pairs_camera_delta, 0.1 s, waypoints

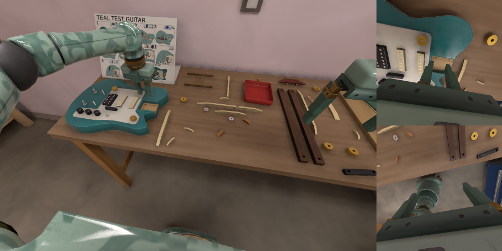R 317 -9 309, 0 62 79, 98 14 -11, 110. L -183 -140 619, 0 62 78, 98 17 -14, 28. Base. Head 10 52. Camera 1358, 0 -62 -79

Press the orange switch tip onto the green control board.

R: position x=+2 y=+0 z=+0 rotation rx=+0.0 ry=-0.1 rz=+0.1 | L: position x=+1 y=+0 z=-1 rotation rx=+0.6 ry=-0.6 rz=-0.1 | base forward=+3 left=-5 turn_left=+0.0 | head pan=-0.1 tilt=+0.1
